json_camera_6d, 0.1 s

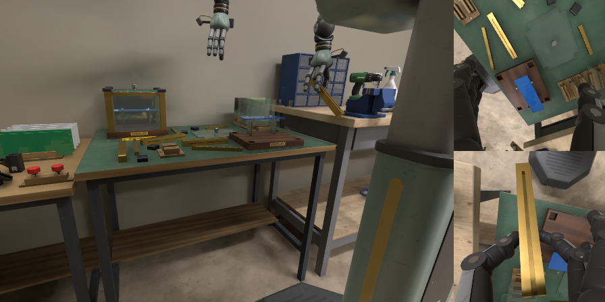R 386 -254 920, 2 99 16, -77 12 -63, 17, tips 0 -19 144, 23 79 145, 0 16 146, -23 79 145. L -35 -398 926, -7 95 29, 14 -28 95, 126, tips 0 76 145, 23 -74 147, 0 -74 147, -23 -74 147. Base. Camera 1027, 3 -96 -29
{"right": {"position": [0.386, -0.254, 0.920], "rotation": [0.640, 0.114, -0.760, -0.768, 0.120, -0.629], "gripper": 0.017, "thumb": [0.000, -0.019, 0.144], "index": [0.023, 0.079, 0.145], "middle": [0.000, 0.016, 0.146], "ring": [-0.023, 0.079, 0.145]}, "left": {"position": [-0.035, -0.398, 0.926], "rotation": [-0.987, -0.110, 0.115, 0.141, -0.277, 0.951], "gripper": 0.126, "thumb": [0.000, 0.076, 0.145], "index": [0.023, -0.074, 0.147], "middle": [0.000, -0.074, 0.147], "ring": [-0.023, -0.074, 0.147]}, "base": [0.000, 0.000, 0.000]}

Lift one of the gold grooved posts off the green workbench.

{"right": {"position": [0.378, -0.254, 0.917], "rotation": [0.816, 0.021, -0.578, -0.576, 0.111, -0.810], "gripper": 0.002, "thumb": [0.000, 0.000, 0.136], "index": [0.023, 0.078, 0.145], "middle": [0.000, -0.014, 0.131], "ring": [-0.023, 0.078, 0.145]}, "left": {"position": [-0.034, -0.398, 0.926], "rotation": [-0.987, -0.110, 0.115, 0.141, -0.277, 0.950], "gripper": 0.126, "thumb": [0.000, 0.076, 0.145], "index": [0.023, -0.074, 0.147], "middle": [0.000, -0.074, 0.147], "ring": [-0.023, -0.073, 0.147]}, "base": [0.000, 0.000, 0.000]}
